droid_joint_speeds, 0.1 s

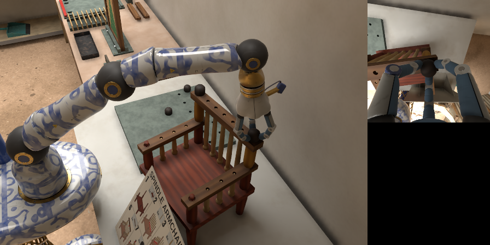R joints 15 48 -14 36 10 88 90, 650 -214 394, 14 -6 -99, -39 -92 0, 28, tips 0 -23 146, 20 10 146, -18 11 146. Torso joints 590. Base. Camera 228 -773 1064, 26 68 -68, 93 -37 -1

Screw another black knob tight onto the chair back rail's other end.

[0.01, 0.03, 0.09, -0.07, -0.12, 0.06, -0.69, 0.91, 0.000, 0.000, 0.000, -0.010, 0.009, 0.000, 0.000, 0.000, 0.000, 0.000, 0.000, 0.000, 0.00]
